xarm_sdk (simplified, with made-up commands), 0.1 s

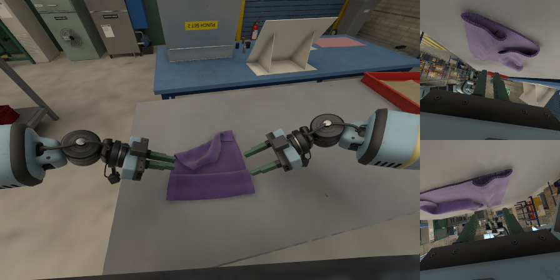R 452 -144 89, -7 84 -53, -100 -8 0, 55. L 457 99 99, 9 -86 -50, 99 13 -4, 16. Base. Head -3 48. Camera 203 -4 477, 67 -3 -74, -5 -100 0
right.set_servo_cartesian([452.1, -144.1, 89.3, 179.7, 57.8, -85.6])
right.set_gripper_position(423)
left.set_servo_cartesian([456.6, 99.1, 99.0, -175.7, 60.1, 101.1])
left.set_gripper_position(121)
base.move(0.0, 0.0, 0.0)
head.move(-3.0, 48.1)

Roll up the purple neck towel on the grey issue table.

right.set_servo_cartesian([452.2, -144.1, 89.0, 179.7, 57.8, -85.6])
left.set_servo_cartesian([447.4, 107.7, 89.0, -178.0, 57.8, 95.9])
base.move(0.1, -0.1, 0.0)
